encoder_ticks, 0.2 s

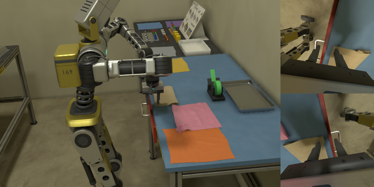R joints 92 7 -115 104 83 -54 9, 330 65 897, 0 21 -98, -100 0 0, 46. L joints 95 68 -122 126 80 -58 -32, 324 236 897, 0 -17 -99, 100 0 0, 46. Torso joints 467. Base. Camera 198 -1478 1713, 4 90 -44, 100 -7 -6
3090,2128,741,3236,2995,1437,2153,46,3130,2818,655,3480,2957,1387,1687,46,467,0,0,2048

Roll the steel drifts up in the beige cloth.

3091,2126,739,3262,2976,1436,2188,46,3127,2837,650,3508,2936,1384,1701,46,467,0,0,2048
